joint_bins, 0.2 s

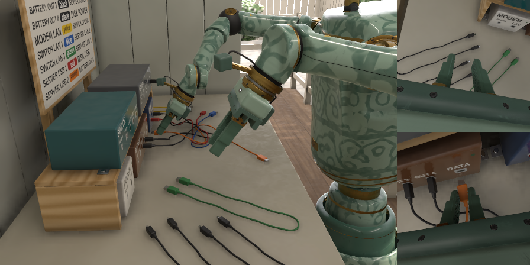R joints 112 20 -123 93 76 -61 107, 632 -98 869, 57 2 -82, 0 -100 -3, 16. L joints 22 96 2 127 104 -82 64, 476 404 1041, 57 1 -82, 1 -100 -1, 30. Torso joints 258. Base. Camera 508 1023 1324, 0 -92 -39, -100 1 -2

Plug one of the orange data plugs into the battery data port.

126 128 130 121 130 130 120 0 128 128 128 128 128 128 128 70 128 128 128 128
